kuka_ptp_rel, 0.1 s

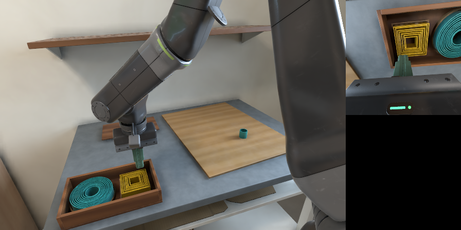R joints -47 33 95 -5 50 50, 431 288 70, 8 0 -100, -1 100 0, 0. Torso joints 437. Base. Camera -43 304 437, 88 -23 -42, -28 -96 -5

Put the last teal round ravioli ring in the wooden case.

PTP_REL {A1 2.76, A2 -0.85, A3 1.55, A4 0.13, A5 -0.85, A6 -2.81}
GRIP(4.6)
